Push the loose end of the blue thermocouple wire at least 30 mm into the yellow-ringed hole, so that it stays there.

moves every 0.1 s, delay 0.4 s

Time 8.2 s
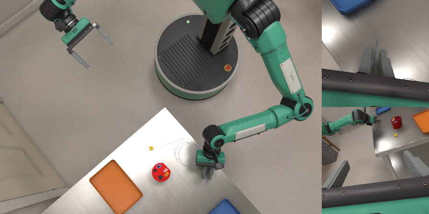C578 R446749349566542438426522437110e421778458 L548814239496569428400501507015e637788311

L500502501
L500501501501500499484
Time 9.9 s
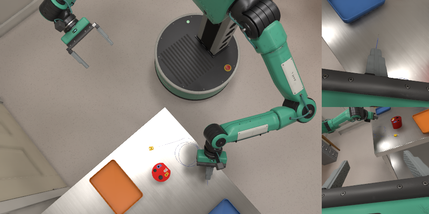C578 R446749349566543438426522437110e421778458 L548806239496570428400501507000e637785308

R501495500498500499500 L499494501504499500500
R501492498496501498500 L498490501508497500500
R501487496493501496500 L495487500513495499500e480494483
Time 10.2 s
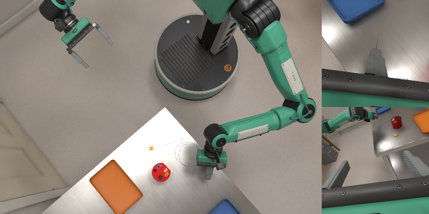C578 R446749349566543438426522437110e421778458 L548806239496569428400501507000e637785308

R501484494492501495500 L493484501517494499500e478482475
R501485495493501496500 L491483501518494500500e478475473
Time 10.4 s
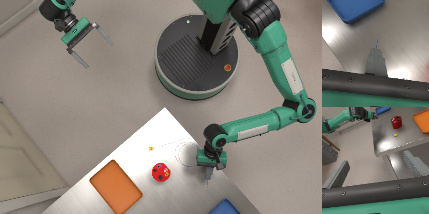C578 R446748349566542438426522437110e421778458 L548806239496571429400501506000e636784307

R501489497494501497500 L491484501518494500500e478476476
R501493500 L490484501518494500500e475480479
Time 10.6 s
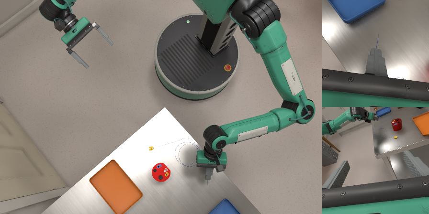C578 R446747348566539435426521436110e422779457 L547804239498575434400500504000e633783304

L488485502518494501500e474483482
L486487502518494502500e473486484
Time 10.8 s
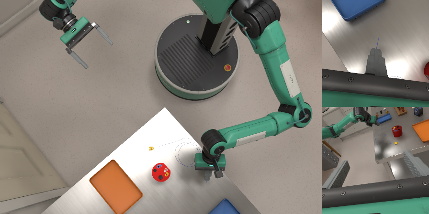C578 R446743346567531433426520436110e423781456 L545800238501585448400501498000e628778298

L485488502518494502500e473486485
L485489502518494502500e473488487
